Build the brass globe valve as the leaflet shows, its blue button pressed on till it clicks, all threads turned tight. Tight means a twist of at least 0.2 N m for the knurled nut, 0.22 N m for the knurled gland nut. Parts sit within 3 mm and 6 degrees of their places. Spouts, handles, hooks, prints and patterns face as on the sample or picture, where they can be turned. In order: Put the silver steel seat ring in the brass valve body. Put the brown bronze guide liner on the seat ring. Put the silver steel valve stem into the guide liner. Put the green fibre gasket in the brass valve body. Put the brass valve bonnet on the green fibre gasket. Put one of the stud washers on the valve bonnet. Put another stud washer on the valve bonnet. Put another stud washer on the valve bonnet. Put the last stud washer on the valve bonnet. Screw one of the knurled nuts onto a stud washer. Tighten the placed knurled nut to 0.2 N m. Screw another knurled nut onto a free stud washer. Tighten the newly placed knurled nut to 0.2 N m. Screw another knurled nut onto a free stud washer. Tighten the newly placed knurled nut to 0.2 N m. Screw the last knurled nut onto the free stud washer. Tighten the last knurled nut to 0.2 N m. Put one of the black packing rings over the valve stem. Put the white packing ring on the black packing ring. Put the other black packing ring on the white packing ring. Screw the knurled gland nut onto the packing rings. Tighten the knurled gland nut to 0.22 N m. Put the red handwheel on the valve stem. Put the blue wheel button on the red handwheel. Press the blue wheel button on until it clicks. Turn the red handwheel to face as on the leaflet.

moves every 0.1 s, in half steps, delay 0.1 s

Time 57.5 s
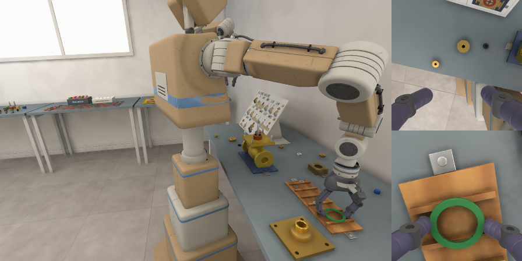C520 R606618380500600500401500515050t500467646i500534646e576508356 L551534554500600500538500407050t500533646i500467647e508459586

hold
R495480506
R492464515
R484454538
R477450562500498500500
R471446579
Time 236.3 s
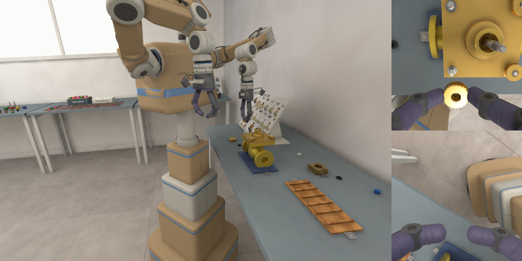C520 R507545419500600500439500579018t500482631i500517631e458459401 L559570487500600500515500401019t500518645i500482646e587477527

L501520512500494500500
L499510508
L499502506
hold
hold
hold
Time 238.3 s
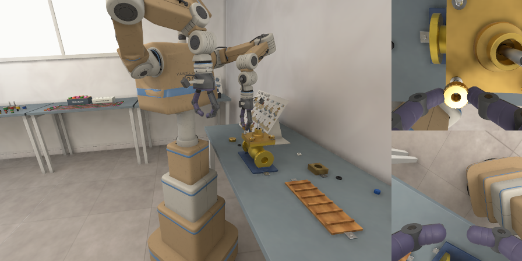C520 R507545419500600500439500579018t500482631i500517631e458459401 L559580488499600502518502402019t500518645i500482646e588485525

hold
L500502504
L500508504
L500512504
L498514502
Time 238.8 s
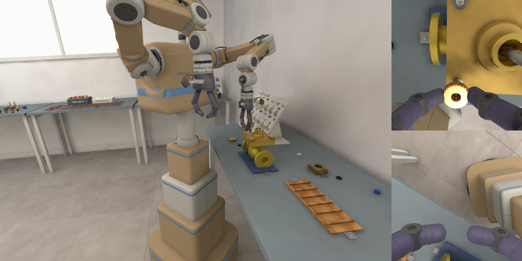C520 R507545419500600500439500580018t500482631i500517631e458459401 L559581489499600501518502402019t500518645i500482646e589486525

L500514502
L500510504
hold
hold
L500502504498516500500t500480492i500532484
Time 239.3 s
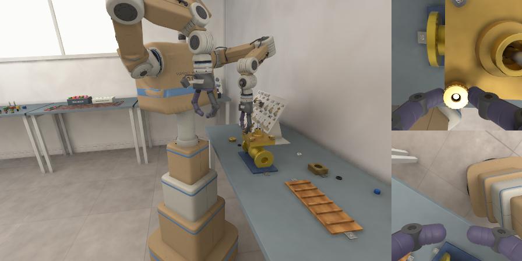C520 R507545419500600500439500580018t500482631i500517631e458459401 L559584488500600501518501402019t500518645i500482646e588488524

L500502504496536500500t500482493i500529486
L498500504498564502500t500484494i500526488
L498502504498588500500t500485495i500524490
L500502504498598500500t500486495i500523490e494484497
L500500504500602500500t500487495i500522491
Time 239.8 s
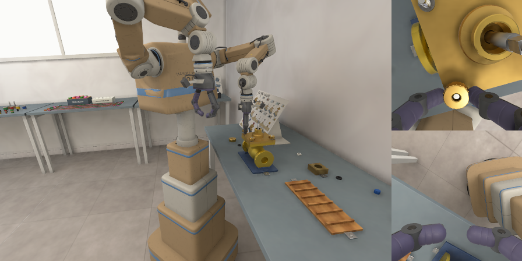C520 R507545419500600500439500580018t500482631i500517631e458459401 L559584488500600500476500403020t500518645i500482646e588487524

L500502504500604500500i500520492
L500502504500604500500t500488496
L499500506500602500500i500519493
L499500506500604500500
L499502506500602500500i500518493e491482495
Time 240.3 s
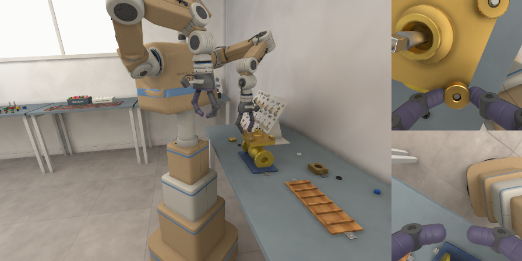C520 R507545419500600500439500580018t500482631i500517631e458459401 L559584489500600500408500461020t500519646i500482645e586482523

L499502506500594500500
L500500504500562500500t500488496i500517494
Lt500489496
hold
hold
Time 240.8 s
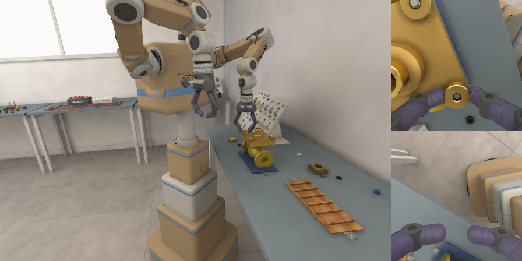C520 R507545419500600500439500580018t500482631i500517631e458459401 L559584489500600500403500524020t500519646i500482646e584479522

L500496504t500494498i500509497
L500488504500498500500t500499500i500501500
L500480504500484500500t500502500i500498500
L500476504500466500500t500504500i500496500
L500482504500434500500
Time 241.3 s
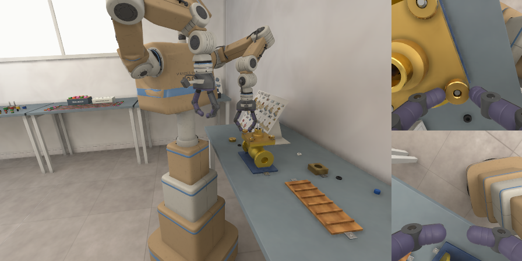C520 R507545419500600500439500580018t500482631i500517631e458459401 L559582489500600500401500516024t500521646i500481646e584478523

L500492504500408500500t500503500
L500498502500396500500i500498500
L500498502500394500500e508514503
L500498504500396500500i500498500
L498498504500392500500
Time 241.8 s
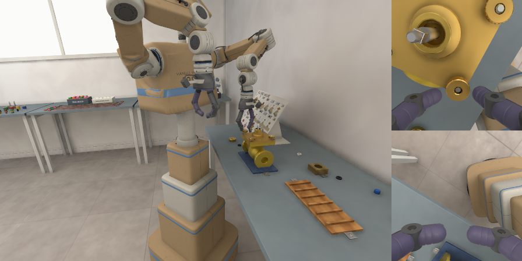C520 R507545419500600500439500580018t500482631i500517631e458459401 L560581489499600500423499436031t500524646i500477646e587480525

L500498504500394500500
L500498502500394500500
L500498502500392500500
L498498504502394500500e504512500
L498498504502394500500
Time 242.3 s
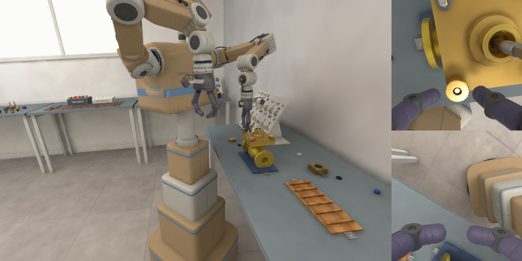C520 R507545419500600500439500580018t500482631i500517631e458459401 L560581489499600500510500400032t500524646i500475646e589485526

L498498502500394500500
L500498502500392500500
L500498504500392500500e500502500
L500498504500394500500e496492498
L500496502502394500500
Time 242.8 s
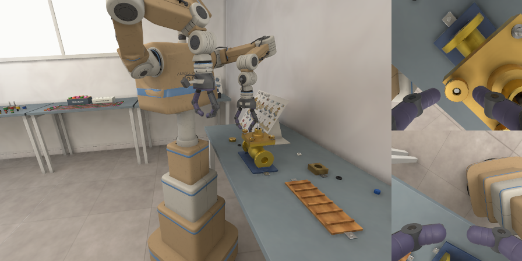C520 R507545419500600500439500580018t500482631i500517631e458459401 L559581489499600500583500444032t500524646i500475646e590487526

L498498502502396500500e500508498
L500498504500394500500e498496500
L500498504500392500500
L500498504500394500500
L500498502500394500500e500496500
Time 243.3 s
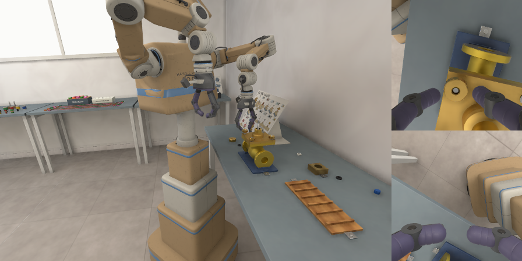C520 R507545419500600500439500580018t500482631i500517631e458460401 L559581489499600500589500546032t500524646i500475646e590487526

L500498502500396500500
L498496502500396500500e500502500
L498498504500392500500e500498500
L500498504500392500500e496492498
L500500504500400500500
